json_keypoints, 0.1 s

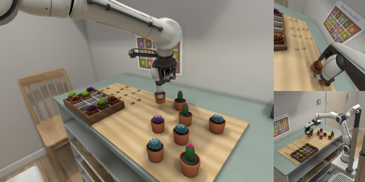R 696 17 89, 0 0 -100, 74 67 0, 27, tips 21 33 177, 21 100 178, 9 61 93, -14 58 84, -31 58 76. Base. Camera 201 -396 375, 61 70 -39, 72 -68 -10
{"arm": {"points": [696.1, 17.4, 208.6, 679.0, 1.2, 88.7, 713.5, 32.6, 88.6], "thumb": [21.1, 32.6, 176.8], "index": [20.9, 99.6, 178.2], "middle": [9.3, 61.3, 93.2], "ring": [-13.8, 57.8, 83.9], "little": [-30.5, 58.2, 75.8]}, "base": [0.0, 0.0, 0.000]}

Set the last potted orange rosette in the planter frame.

{"arm": {"points": [668.0, 51.1, 233.8, 655.3, 41.0, 113.9, 680.9, 59.9, 113.8], "thumb": [21.4, 39.1, 175.7], "index": [21.6, 92.8, 177.2], "middle": [9.3, 62.4, 92.3], "ring": [-13.8, 58.7, 81.9], "little": [-30.4, 58.9, 73.6]}, "base": [0.0, -0.1, 0.000]}
